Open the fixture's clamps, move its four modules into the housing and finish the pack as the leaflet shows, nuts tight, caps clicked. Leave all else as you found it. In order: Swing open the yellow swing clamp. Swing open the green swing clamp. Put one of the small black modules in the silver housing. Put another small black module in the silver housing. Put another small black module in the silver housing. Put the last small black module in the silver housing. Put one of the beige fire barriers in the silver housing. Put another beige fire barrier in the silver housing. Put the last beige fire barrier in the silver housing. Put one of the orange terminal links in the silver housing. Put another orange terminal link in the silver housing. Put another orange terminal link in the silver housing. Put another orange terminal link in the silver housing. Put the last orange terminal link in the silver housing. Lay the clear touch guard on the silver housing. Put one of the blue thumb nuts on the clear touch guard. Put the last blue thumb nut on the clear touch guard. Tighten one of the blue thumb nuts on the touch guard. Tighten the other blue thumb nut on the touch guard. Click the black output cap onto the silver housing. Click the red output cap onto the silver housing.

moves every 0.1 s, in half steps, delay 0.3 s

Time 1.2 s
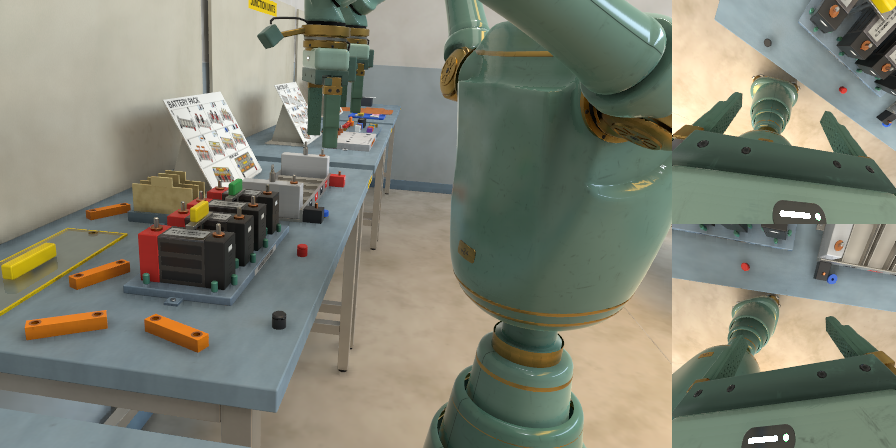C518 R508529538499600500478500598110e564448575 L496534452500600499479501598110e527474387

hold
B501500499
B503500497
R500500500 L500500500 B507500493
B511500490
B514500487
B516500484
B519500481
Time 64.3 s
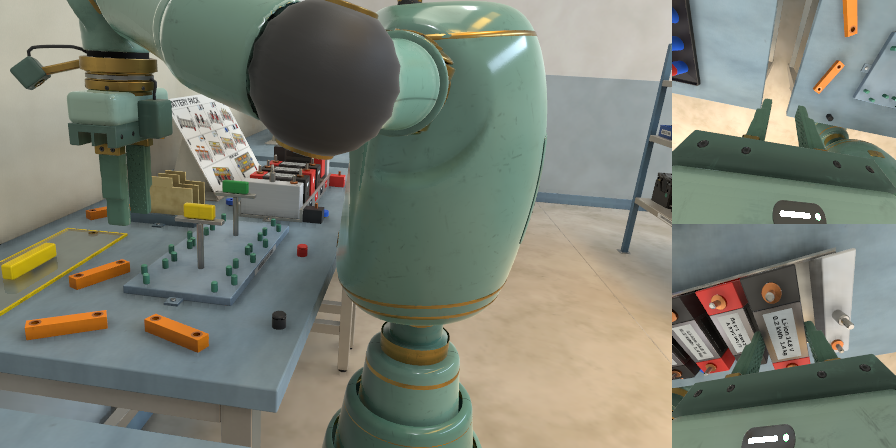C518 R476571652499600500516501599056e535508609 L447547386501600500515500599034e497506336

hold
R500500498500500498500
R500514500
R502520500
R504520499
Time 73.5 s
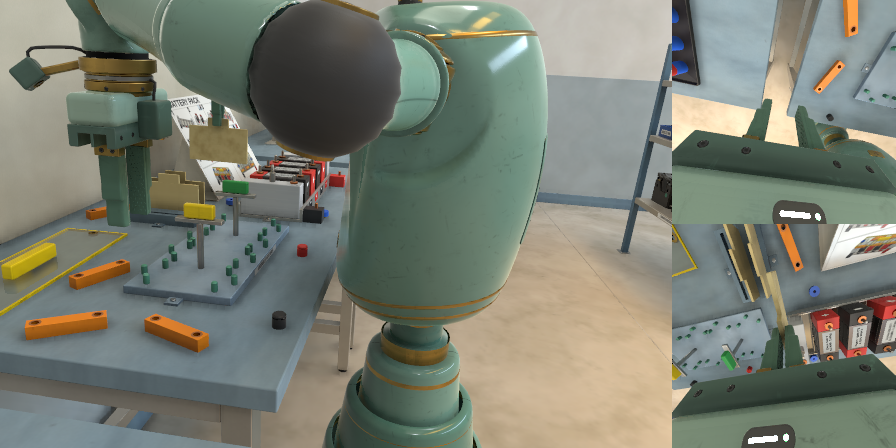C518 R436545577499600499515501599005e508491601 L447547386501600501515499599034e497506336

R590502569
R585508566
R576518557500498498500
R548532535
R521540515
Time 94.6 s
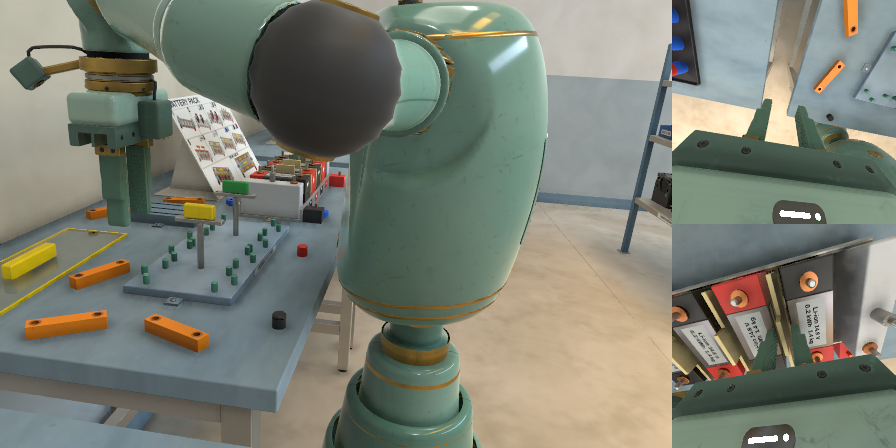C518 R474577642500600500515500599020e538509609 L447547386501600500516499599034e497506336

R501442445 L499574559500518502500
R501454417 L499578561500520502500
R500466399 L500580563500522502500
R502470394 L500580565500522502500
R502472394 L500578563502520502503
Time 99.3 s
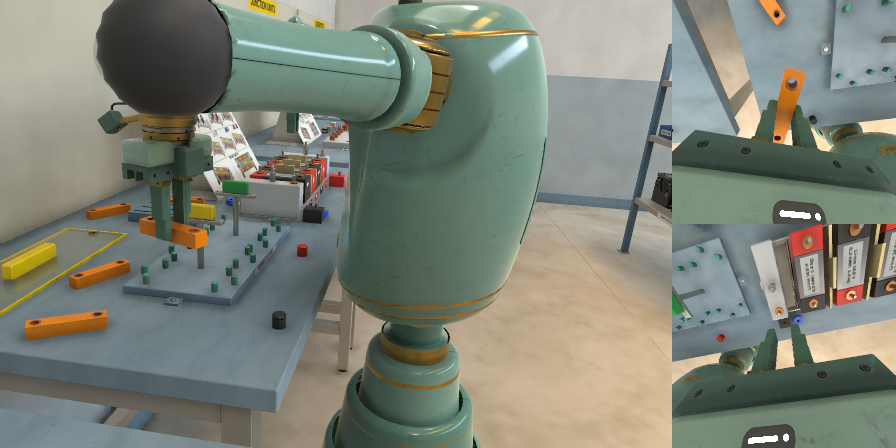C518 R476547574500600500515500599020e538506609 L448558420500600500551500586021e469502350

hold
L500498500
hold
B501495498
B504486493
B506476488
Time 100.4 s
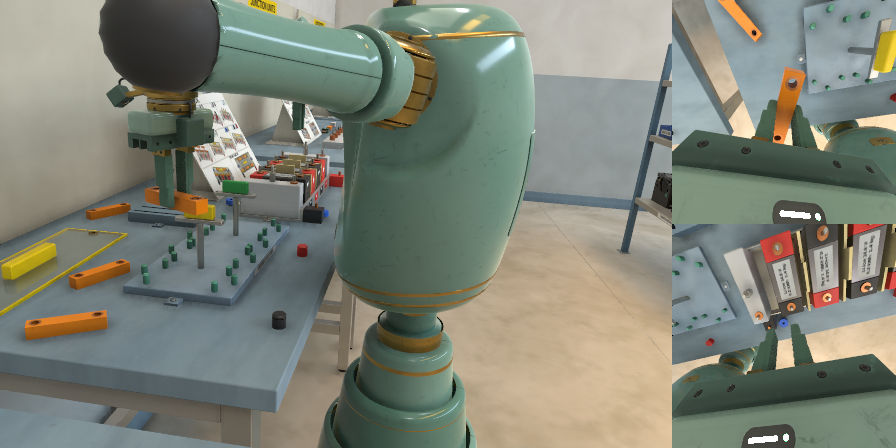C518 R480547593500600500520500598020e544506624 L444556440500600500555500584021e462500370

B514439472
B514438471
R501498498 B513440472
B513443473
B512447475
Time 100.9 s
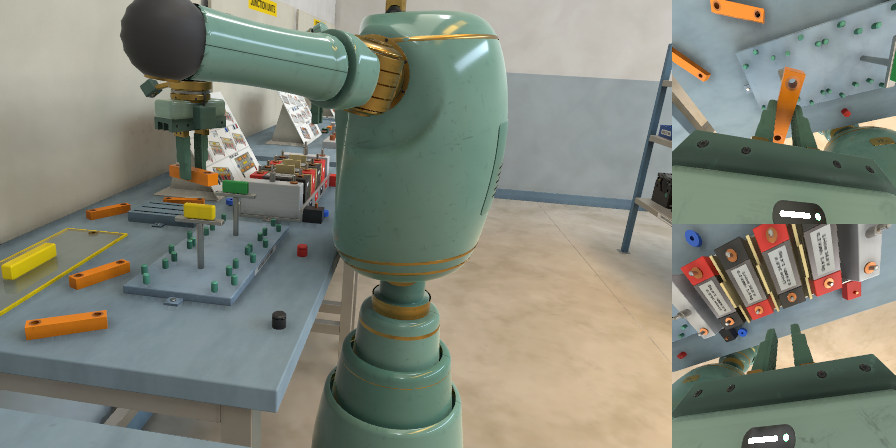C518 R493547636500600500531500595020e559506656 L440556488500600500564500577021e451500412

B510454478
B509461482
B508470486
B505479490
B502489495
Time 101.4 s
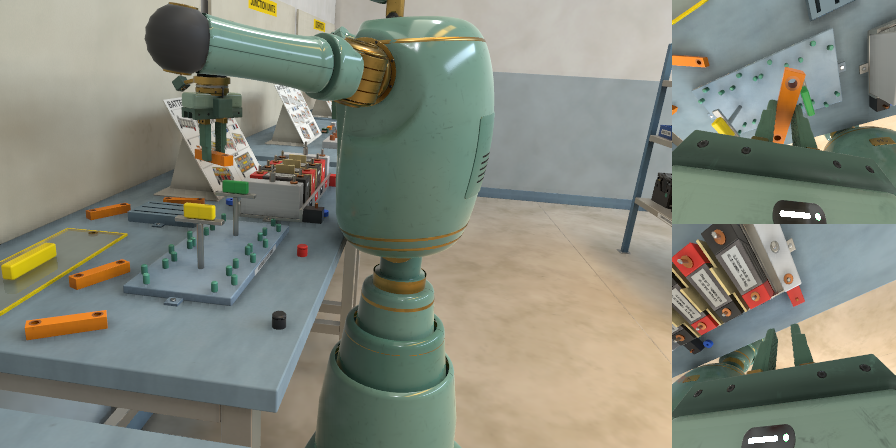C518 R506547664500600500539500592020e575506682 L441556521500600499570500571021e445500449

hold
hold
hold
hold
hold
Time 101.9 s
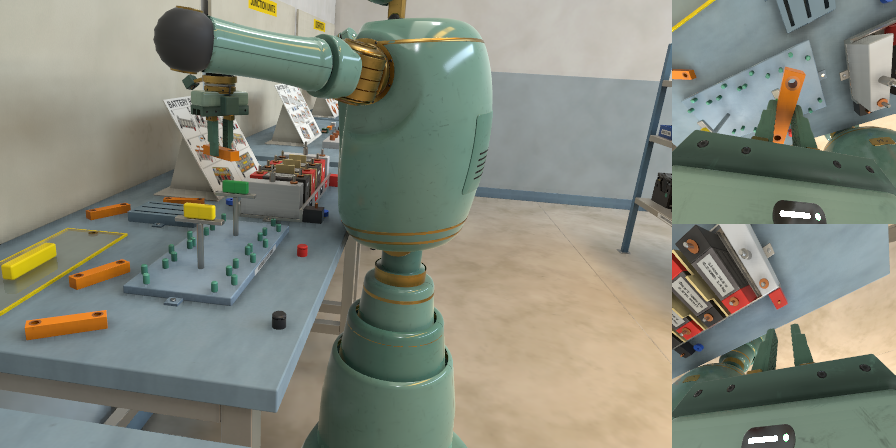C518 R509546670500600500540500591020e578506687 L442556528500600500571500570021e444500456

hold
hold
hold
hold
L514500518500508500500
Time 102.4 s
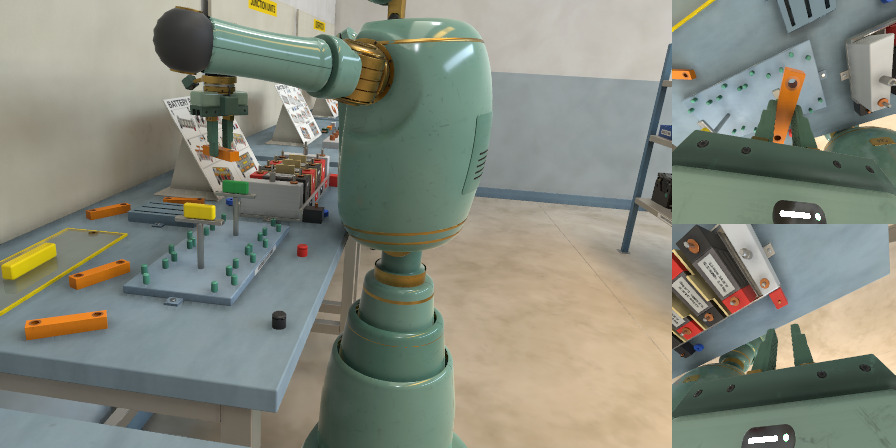C518 R509546670500600500540500591020e578506687 L442556528500600500571500570021e444500456

L528502538500520500500
L541506558500530500500
L555508574500538500500
L563508583502544499500
L566508589502546499500
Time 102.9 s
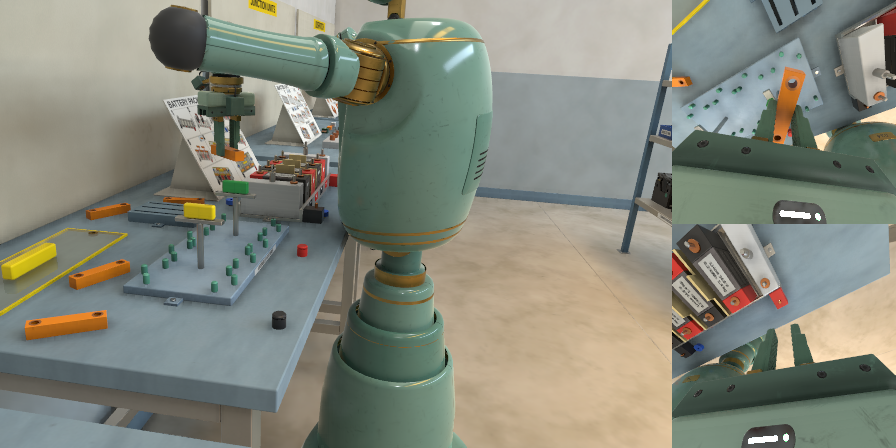C518 R509547670500600500540500591020e578506687 L449557538500600499582500557021e439499464

L569508590502546499500
L567508591502546499500
L566508589502548499500
L567510586502546499500e504520623
L563516582503542501500e510530611
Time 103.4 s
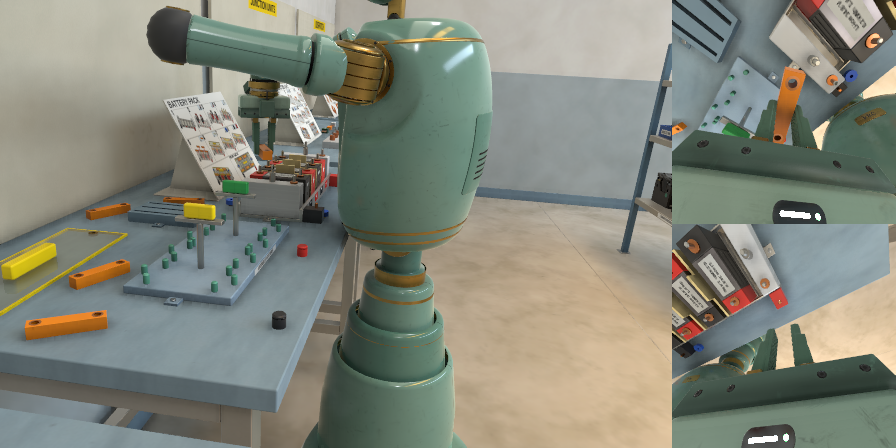C518 R509547670500600500540500591020e578506687 L465559560500600499598500521021e430498497

L553526570503536501500
L533536544502524499500
L512540517
L501526502502502499500
hold
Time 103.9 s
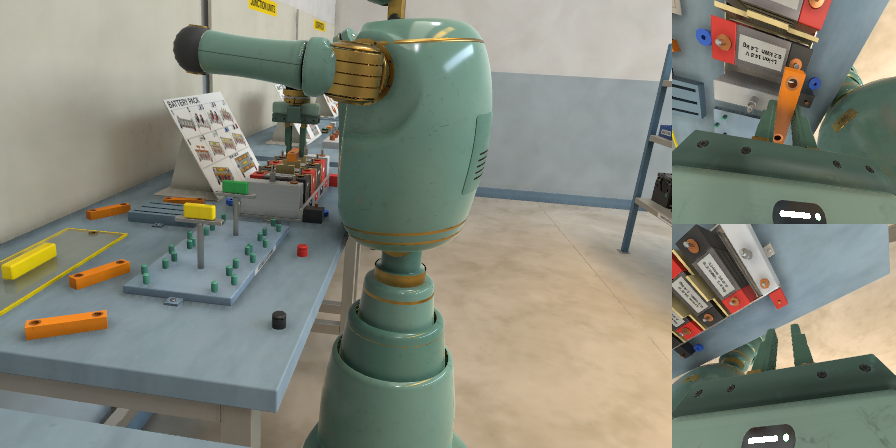C518 R509547670500600500540500591020e578506687 L479566580500600499599500485021e433505525

hold
hold
L500502500
L501506497
L501508497
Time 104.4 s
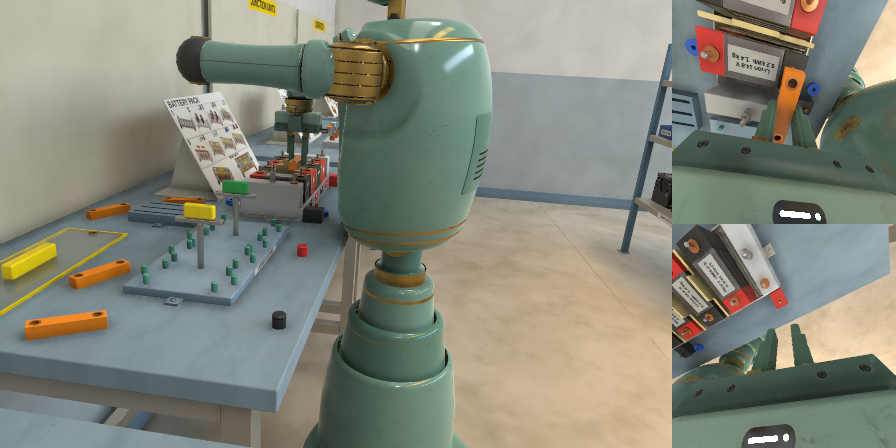C518 R509547670500600500540500591020e578506687 L480569580500600500599500484021e433508525

L502510499501500502500
L502510499
L502510499
L500510500
L500510500
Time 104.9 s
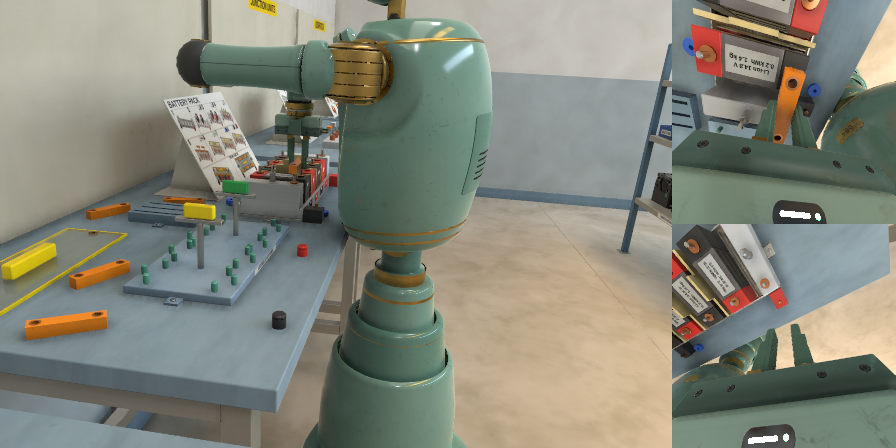C518 R509547670500600500540500591020e578506687 L480572580500600500599500484021e433510525

L502510499
L502510499
L499510498
L499510498
L500510500
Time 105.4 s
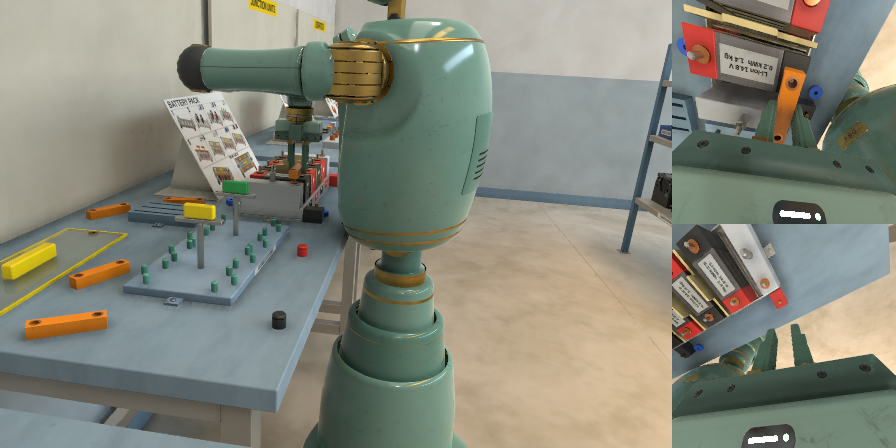C518 R509547670500600500540500591020e578506687 L480575580500600500599500484021e433512525

L500506500
hold
hold
L500498500
hold
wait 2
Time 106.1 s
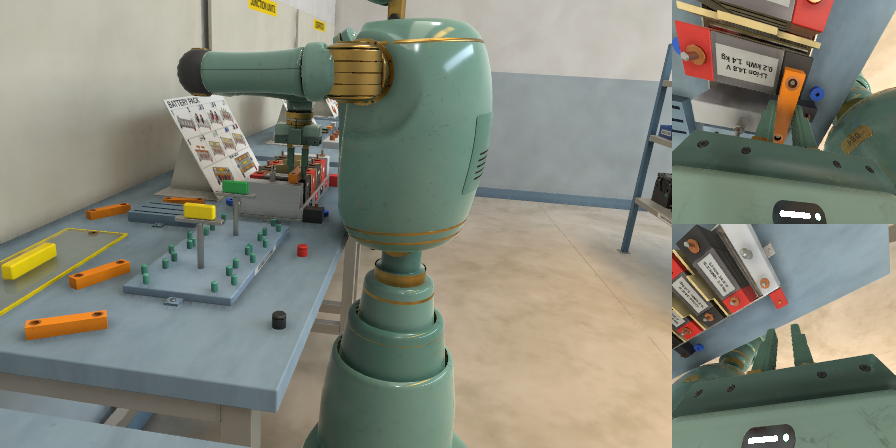C518 R509547670500600500540500591020e578506687 L480577580500600500599500484021e433514525

L502500499500500500515
L502500499500500500510
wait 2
L499496498
L500480500
L502460499
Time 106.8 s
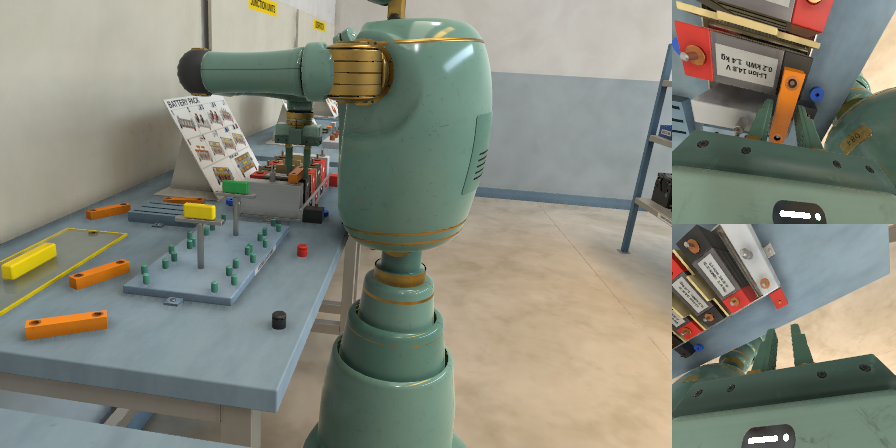C518 R509547670500600500540500591020e578506687 L480577580500600500599500484031e433514525

L502434499
L498414495500502500500
L480420470500506500500e495444460
L462438440500512500500e484470420
L445472417499516498500
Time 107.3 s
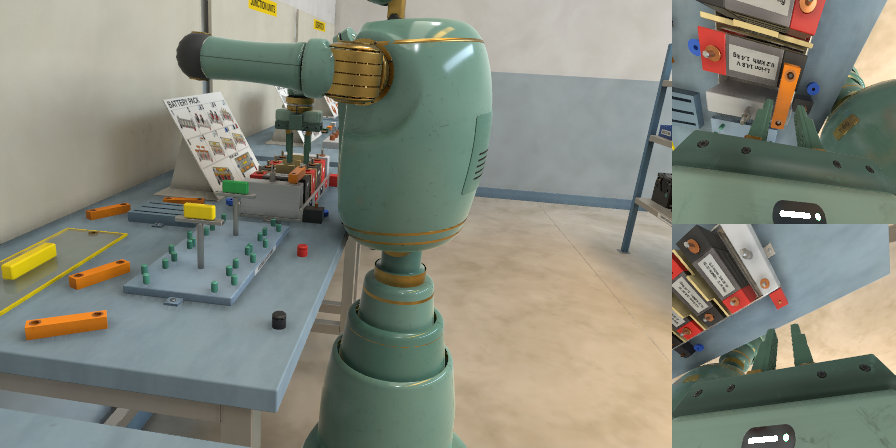C518 R509547670500600500540500591020e578506687 L479561579499600500599501483031e433502524

L439502407497518499500
L437516403498518501500
L437518403498518501500
L436518401498518501500
L434520400498518501503e539538371
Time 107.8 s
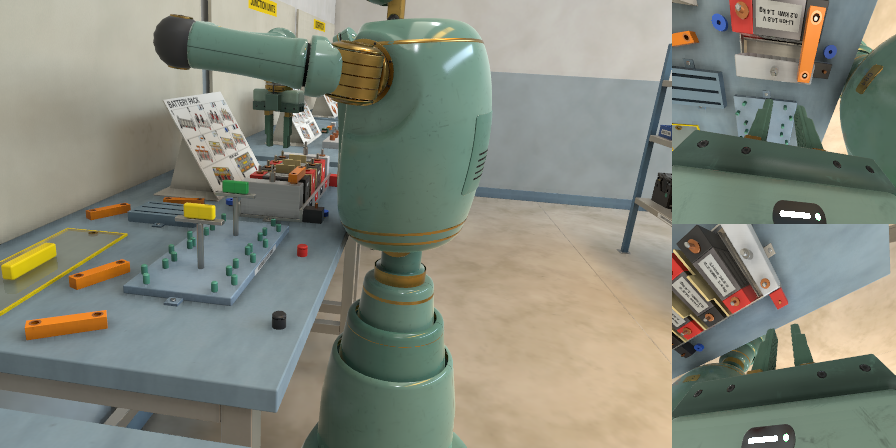C518 R509547670500600500540500591020e578506687 L464557556500600501595500468031e430502495

L434520402498518501500e550536377
L436520401498518501500
L436518401496518502500
L436518401497518503500
L436518401498518501500
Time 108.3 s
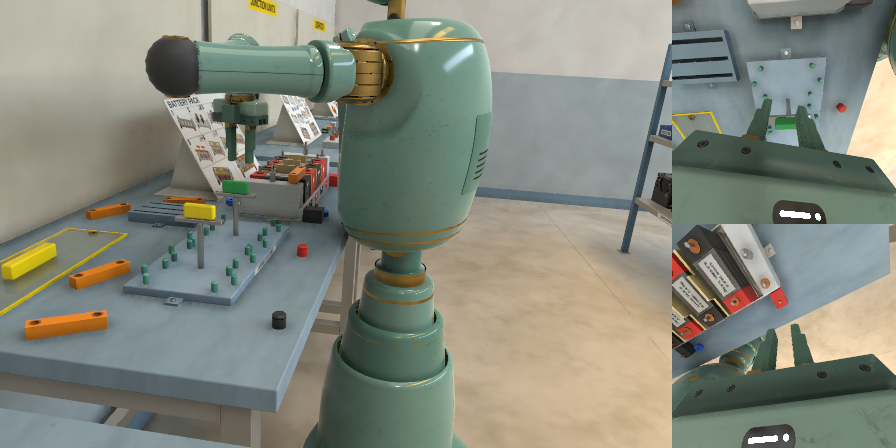C518 R509547670500600500540500591020e578506687 L446562529500600501588500452034e441511459

L435518400498518501500
L437520399498518501500
L439520398498518501500
L442520399499518503500
L445522397499518503503
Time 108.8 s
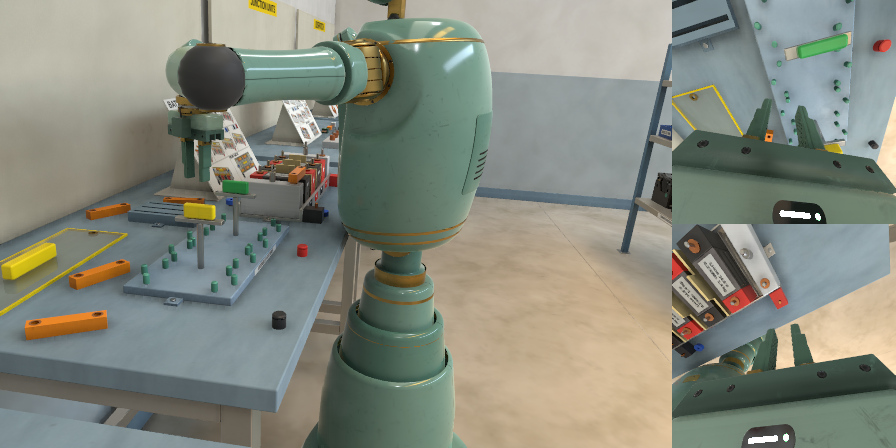C518 R509547670500600500540500591020e578506687 L430566505501600500579500439034e460511439

L452524392498518501500
L456526391498518501500
L462528390499518503500
L468530389499518503500
L476532388498518501500
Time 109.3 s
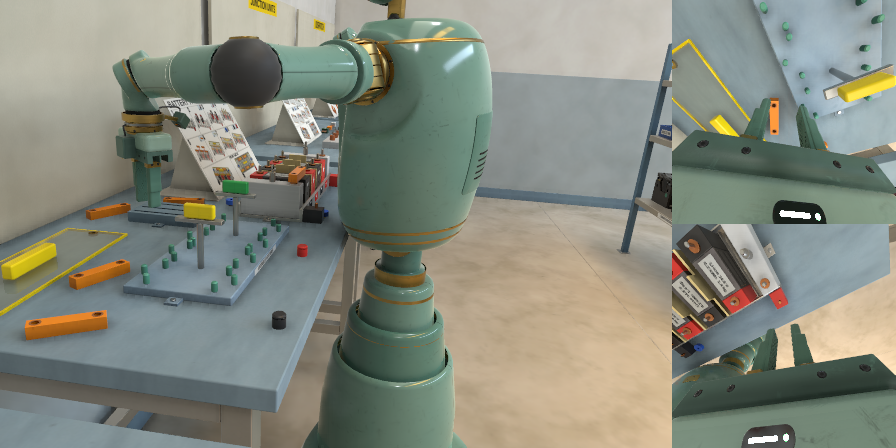C518 R509547670500600500540500591020e578506687 L416572477501600501567500426037e472509432

L483534387498518501500
L488536385496518502500
L493536385496518502503
L496536388498518501500
L496536392498516501500
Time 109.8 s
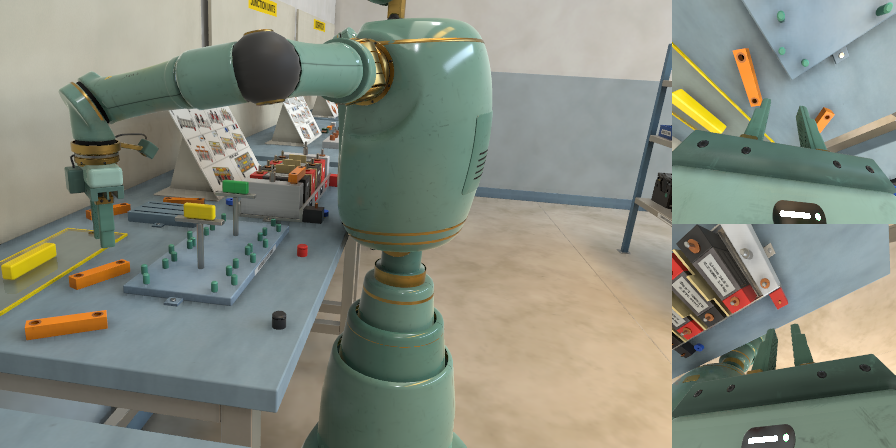C518 R509547670500600500540500591020e578506687 L409582444500600500552500414038e477507429

L496528412498512501500
L500520436498510501500
L502510464
L501504488
L501500497498500501500
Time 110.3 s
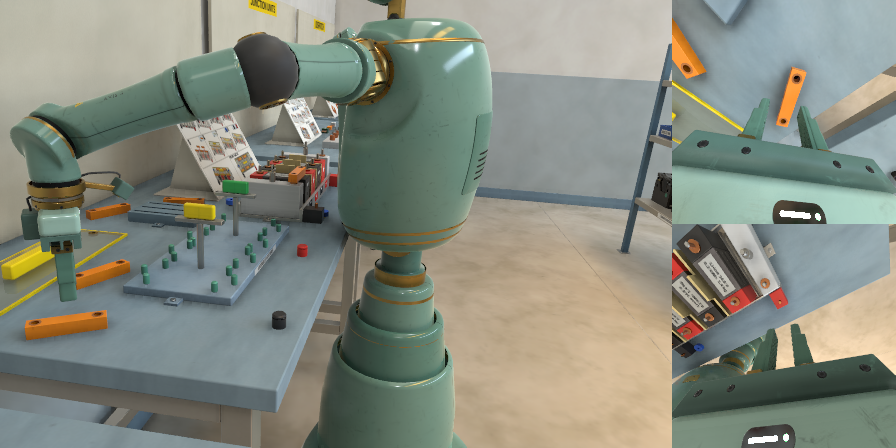C518 R509546670500600500540500591020e578506687 L408590422500600501541501409040e475509430

hold
hold
hold
L500516504
L500532509
L500534509
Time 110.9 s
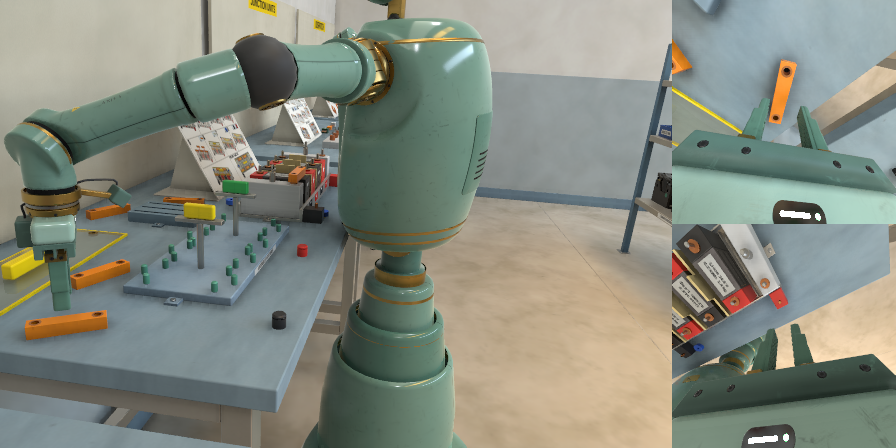C518 R509547670500600500540500591020e578506687 L408590421500600500540500409040e475509430

L500532504500502500500
L501528502
L500524500
L500518500
L500510500
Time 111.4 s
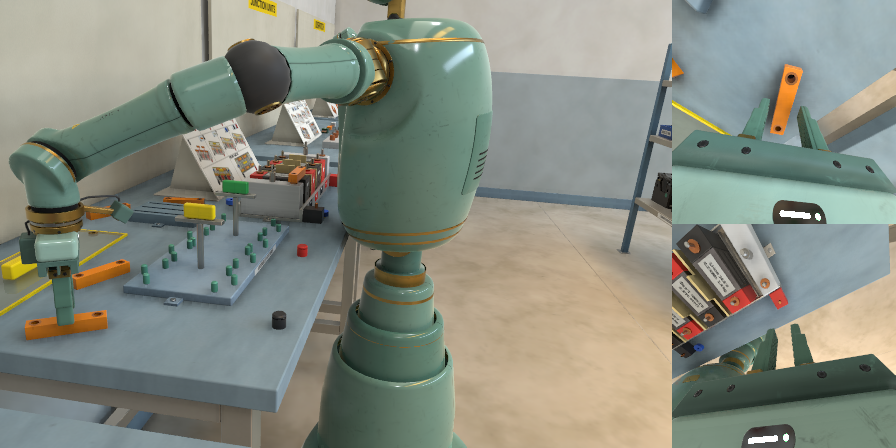C518 R509547670500600500540500591020e578506687 L408598423500600500540500408040e472511432

hold
hold
L502498499500500500470
hold
L500500500
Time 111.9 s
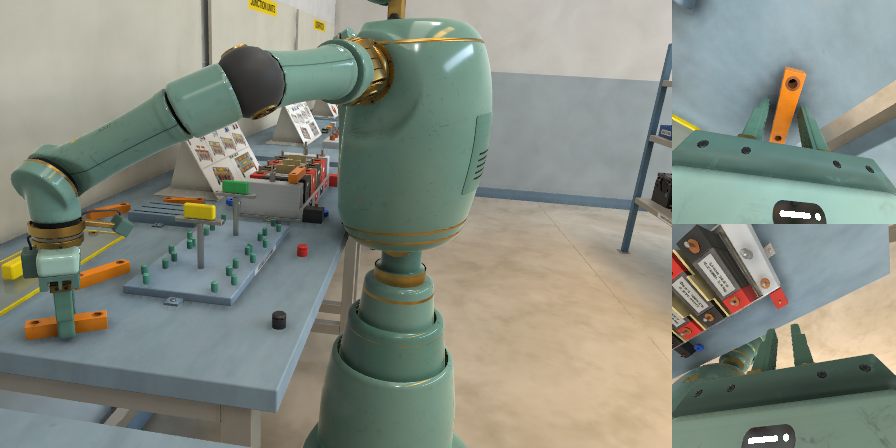C518 R509547670500600500540500591020e578506687 L408601423500600500540500408040e471512432

hold
hold
hold
L500474500
L501450506500498500500
L506444539500492500500
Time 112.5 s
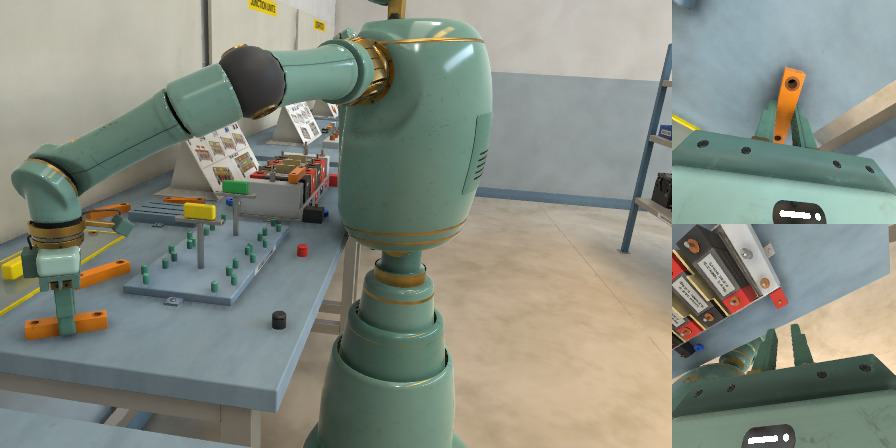C518 R509547670500600500540500591020e578506687 L408601423500600500540500408021e471512432

L512452576500488500500
L516464600500486500500
L517476611502484499500
L518482615502482499500
L519484616502482499500
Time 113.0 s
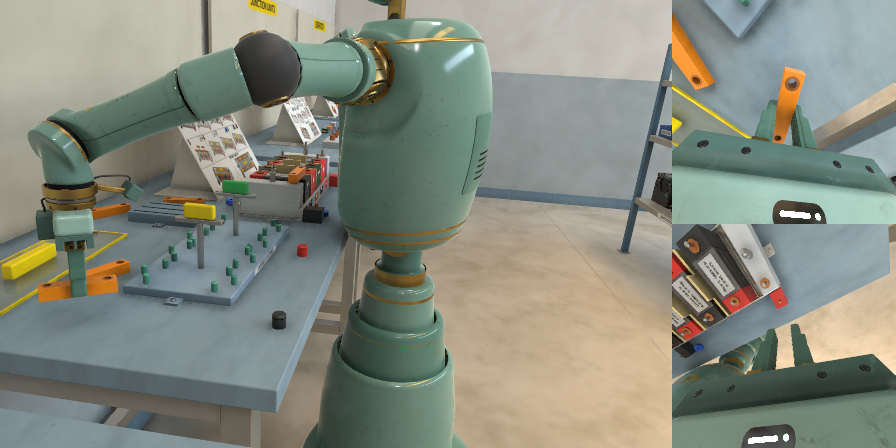C518 R509547670500600500540500591020e578506687 L410589437499600499547499412021e477507429

L519484616502482499500
L519482616502482499500
L517482617502484499500
L516482615502484499500
L519482616502482499500
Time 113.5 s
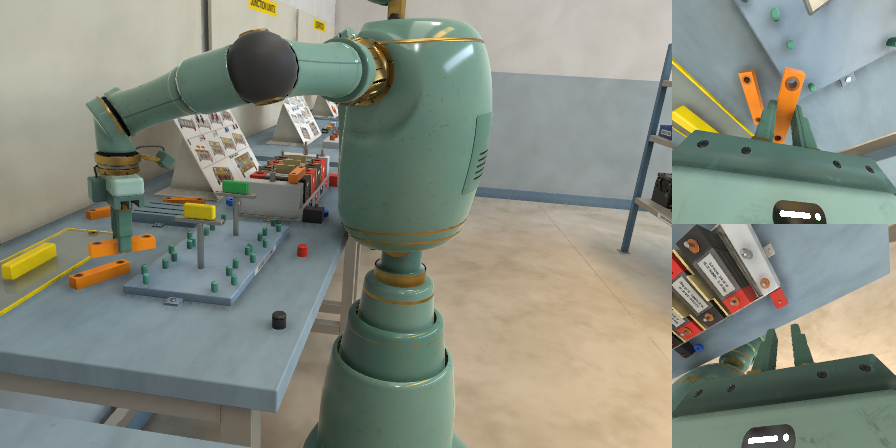C518 R509547670500600500540500591020e578506687 L415583471499600499563500422021e474508431

L523482615501482497500
L525482614501482497500e439522545
L525482614502482499500
L527482610502482499500
L532484611502482499500
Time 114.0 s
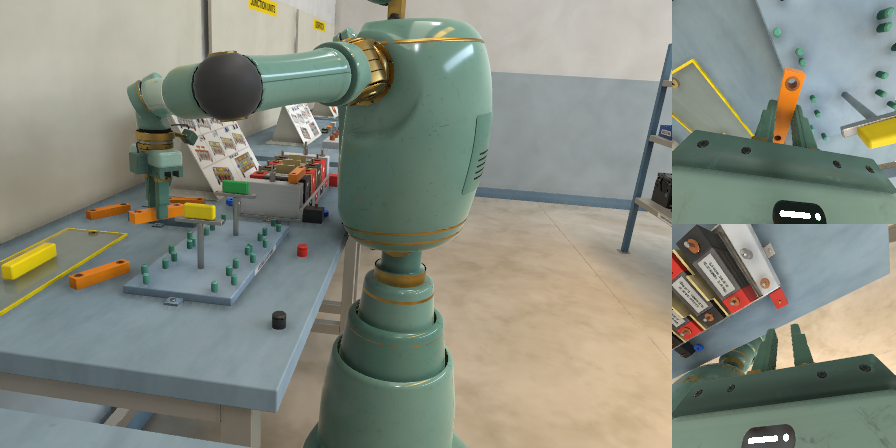C518 R509547670500600500540500591020e578506687 L420579500500600499574500432021e460515440

L532482611500484500500
L534480610500484500500
L535480609502482499500
L537482608502482499500
L539482607500482500500
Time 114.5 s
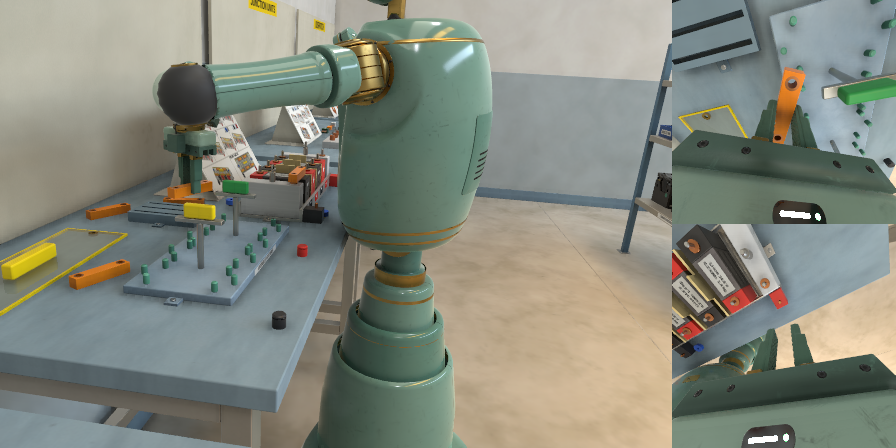C518 R509547670500600500540500591020e578506687 L429574531499600499584500445021e442519460

L539480607500482500500
L542480608502482499500
L543482606502482499500
L543480606502482499500
L541480607503484501500
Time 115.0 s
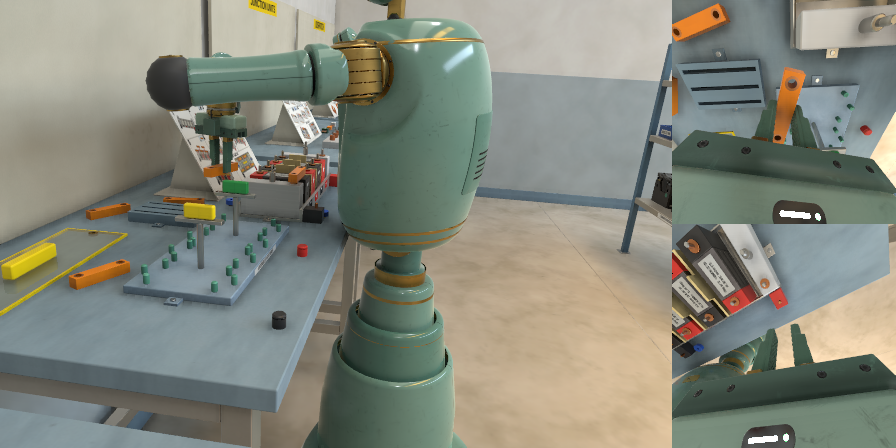C518 R509547670500600500540500591020e578506687 L440569564500600499592500462021e430516489

L541480607503484501500
L543482606502482499500
L541488602502482499500
L535498594502484499500
L522520560e523522556
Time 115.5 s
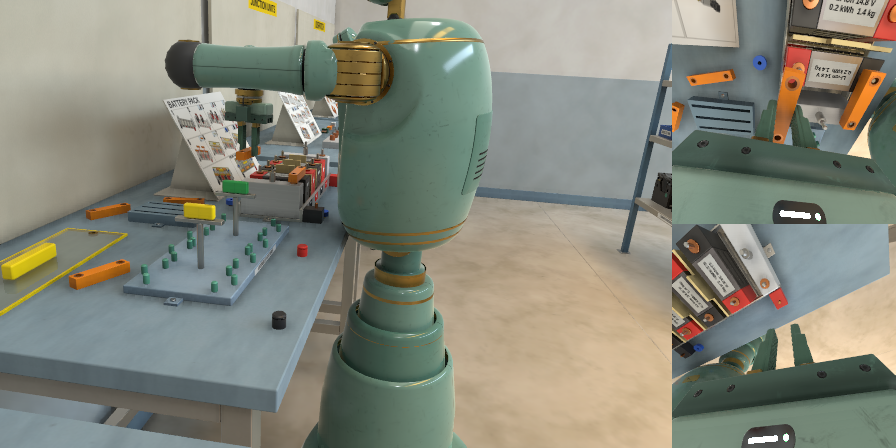C518 R509547670500600500540500591020e578506687 L452564593500600498598500478021e432509521

L509536525504496500500
L500528504
hold
hold
hold
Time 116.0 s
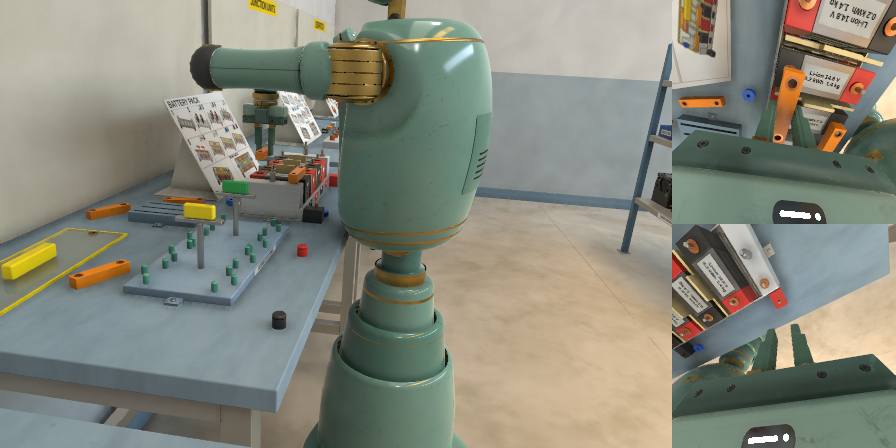C518 R509547670500600500540500591020e578506687 L456570604500600499599500484021e437512535

L500502500
L500506500
L500508500498500501500
L500510500
L500510500
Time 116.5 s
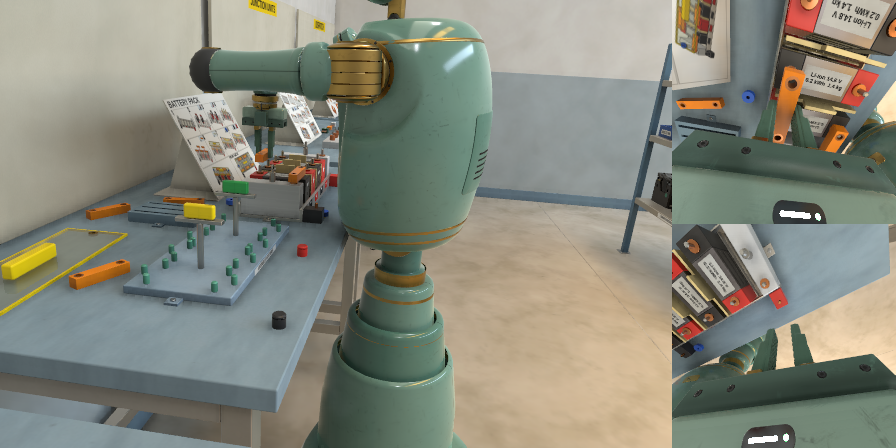C518 R509547670500600500540500591020e578506687 L456570604500600500599500484021e437513535

L502508499
L502508499
L502510499
L500510500
L500510500
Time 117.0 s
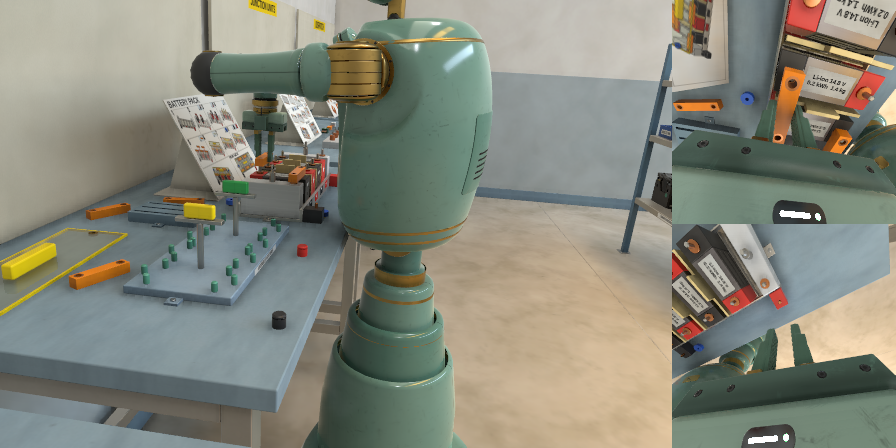C518 R509547670500600500540500591020e578506687 L456573604499600499599500484021e437515535

L502510499
L502508499
L500506500
L500504500
hold
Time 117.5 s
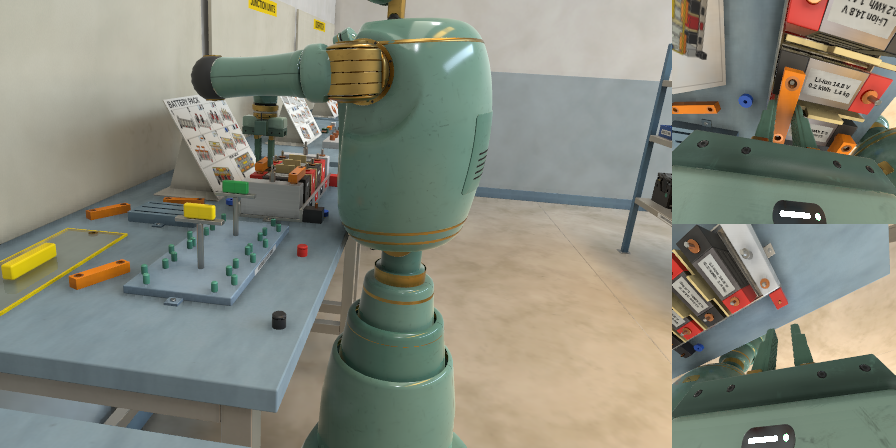C518 R509547670500600500540500591020e578506687 L456576604499600499599500484021e437517535

hold
L500498500
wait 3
L502500499500500500515
L502500499500500500510
hold
hold
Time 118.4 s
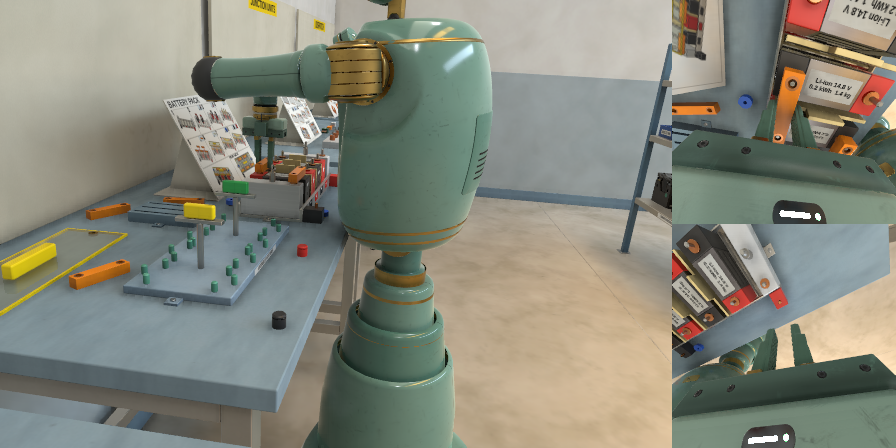C518 R509547670500600500540500591020e578506687 L456577604499600499599500484036e437517535

L500496500
L499478498
L498460495
L490454474499504498500
L482460449499506498500
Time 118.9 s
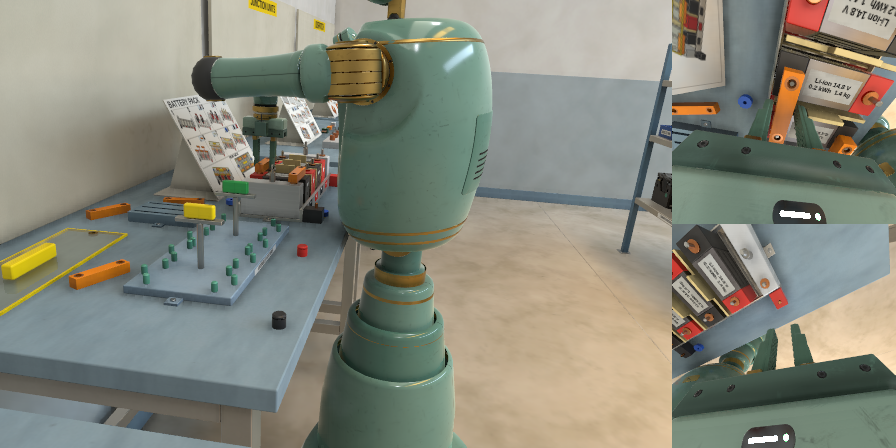C518 R509547670500600500540500591020e578506687 L456575604499600499599500484031e437516535

L469482422500506500500
L461504403500508500503
L457516394500508500500
L457520394499508498500e486522390
L459520393497510499500e495528386
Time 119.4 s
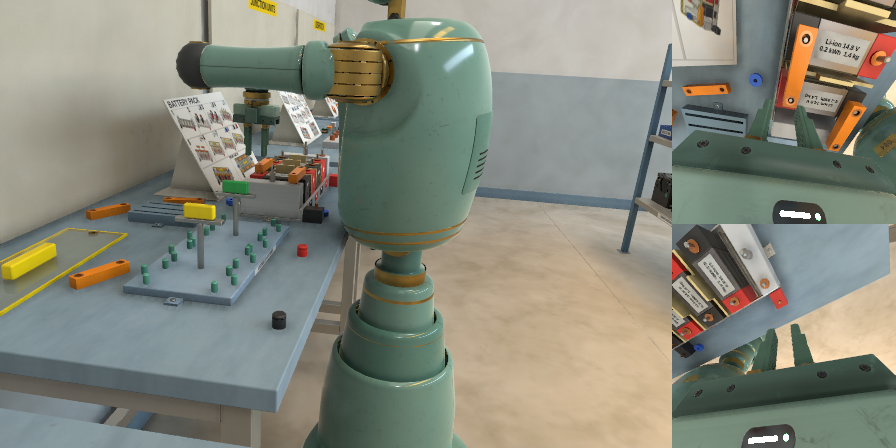C518 R509547670500600500540500591020e578506687 L449568589500600499598500479032e431511519

L458520392498510501500
L458520392498508501500
L458520392497508499500
L457520394499510498500
L457520394500510500503
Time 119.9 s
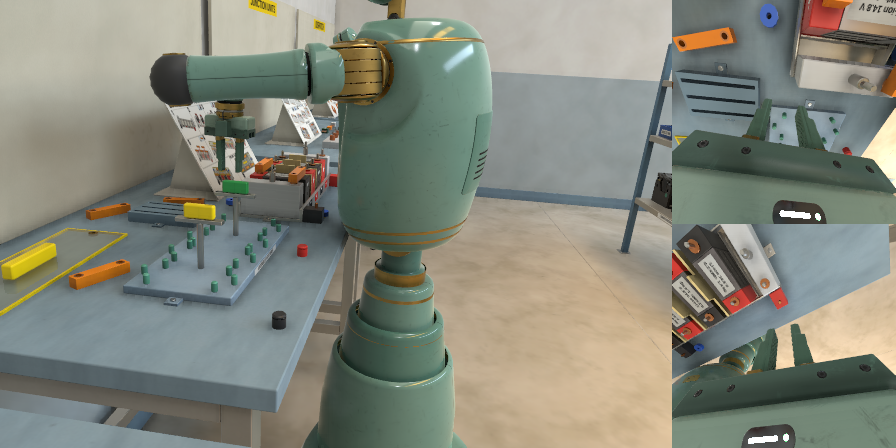C518 R509547670500600500540500591020e578506687 L437574557500600500595500470034e431517488

L458518392498508501500
L459518393498508501500
L459518393498510501500
L458518396498510501500
L458518396500508500500
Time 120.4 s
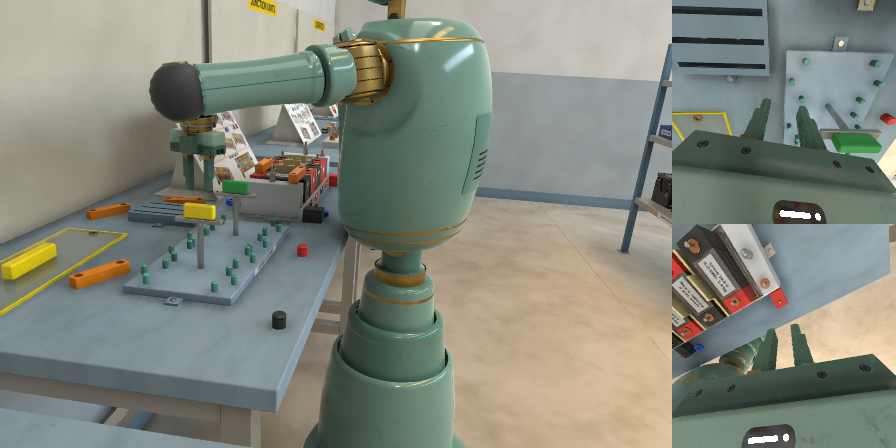C518 R509547670500600500540500591020e578506687 L426578530501600500593499462037e442519460

L459518393500508500500
L459518393498508501500
L458518396498508501503
L458518396501510502500
L460516395501510502500
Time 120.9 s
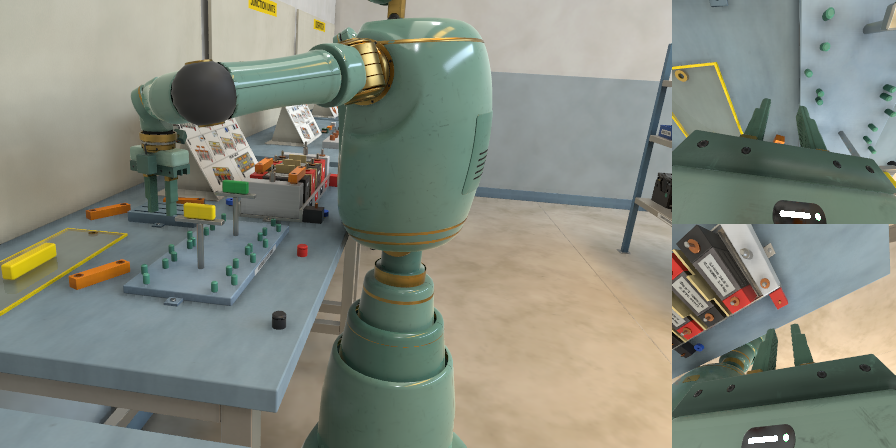C518 R509546670500600500540500591020e578506687 L415584501501600500589499455037e456517443

L461516397498508501500
L462516405498508501500
L470512423500508500500
L478508446
L490504472499502503500
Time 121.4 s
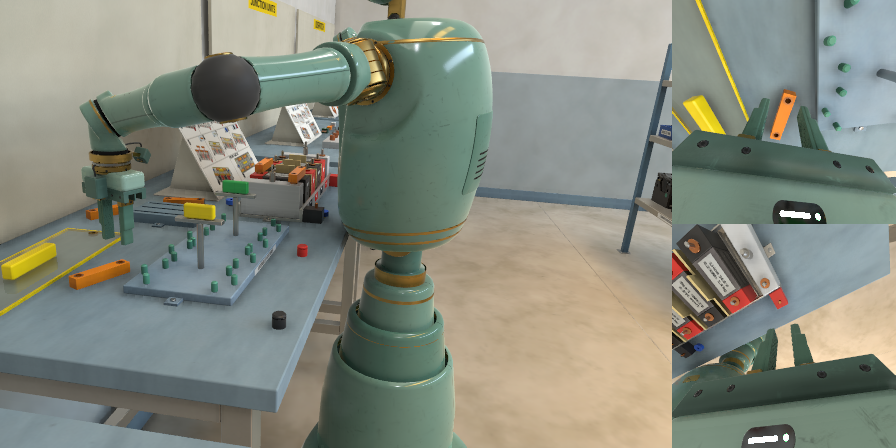C518 R509547670500600500540500591020e578506687 L402589471501600500585499447040e463515437

hold
hold
hold
L501514508500502500500
L502528514500504500500
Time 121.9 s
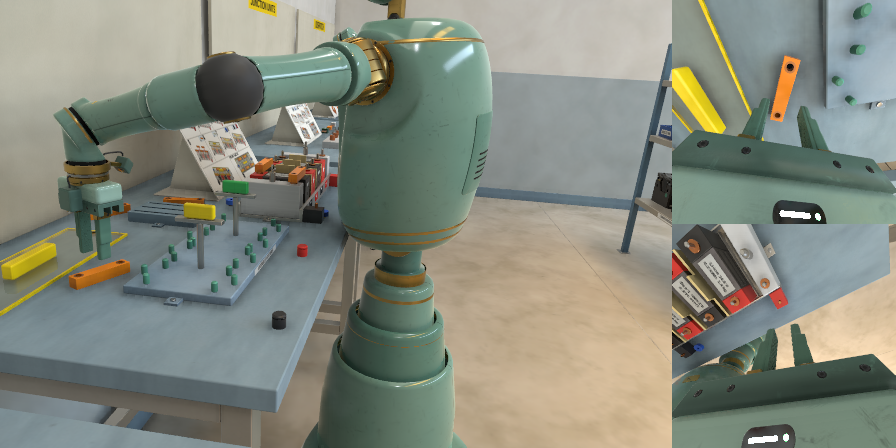C518 R509547670500600500540500591020e578506687 L400590466500600500584500445040e464515437

L503534512
L502532505
L500528500
L502526499
L500518500
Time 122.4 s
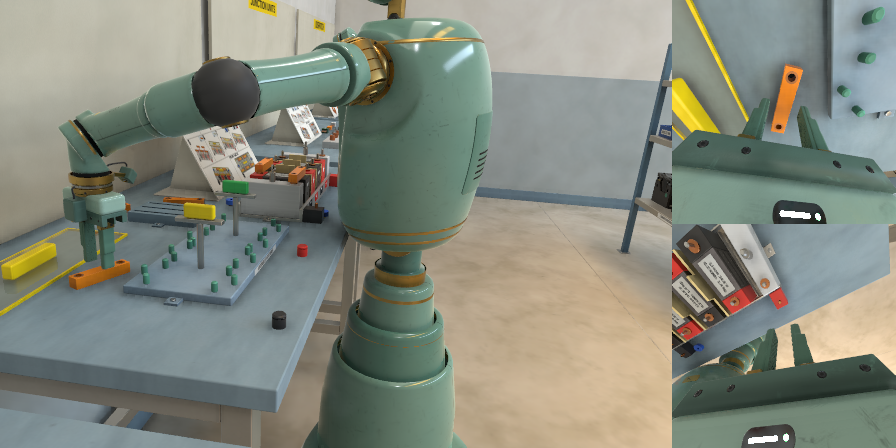C518 R509547670500600500540500591020e578506687 L401598468501600500583499444040e462517438

L500508500
hold
L502500499
L502500499500500500470
hold
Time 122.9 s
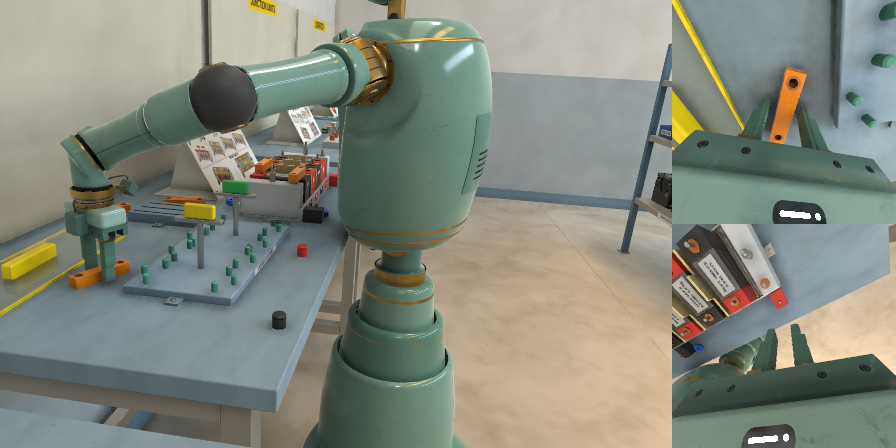C518 R509547670500600500540500591020e578506687 L401601468500600500583500444040e461518439

hold
hold
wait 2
L500482500
L500464500501502502500
L502448499
